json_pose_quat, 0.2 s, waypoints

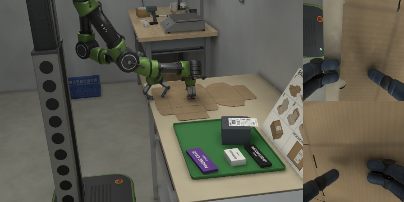R 573 22 832, 0 35 -94, 3 -94 -35, 42, tips 0 -31 130, 12 28 130, -12 28 130. L 403 28 821, 8 0 -100, 100 2 8, 43, tips 0 30 129, 12 -29 130, -12 -29 130. Base. Camera 210 -1882 1589, 8 92 -38, 99 -11 -5
{"right": {"position": [0.573, 0.022, 0.832], "rotation": [0.177, -0.984, -0.015, -0.004], "gripper": 0.042, "thumb": [0.000, -0.031, 0.130], "index": [0.012, 0.028, 0.130], "middle": [-0.012, 0.028, 0.130]}, "left": {"position": [0.403, 0.028, 0.821], "rotation": [0.031, 0.698, 0.715, 0.028], "gripper": 0.043, "thumb": [0.000, 0.030, 0.129], "index": [0.012, -0.029, 0.130], "middle": [-0.012, -0.029, 0.130]}, "base": [0.000, 0.000, 0.000]}

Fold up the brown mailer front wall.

{"right": {"position": [0.566, 0.023, 0.815], "rotation": [0.193, -0.981, -0.014, 0.004], "gripper": 0.055, "index": [0.012, 0.041, 0.134], "middle": [-0.012, 0.041, 0.136]}, "left": {"position": [0.411, 0.028, 0.819], "rotation": [0.030, 0.698, 0.715, 0.027], "gripper": 0.044, "index": [0.012, -0.030, 0.131], "middle": [-0.012, -0.030, 0.131]}}
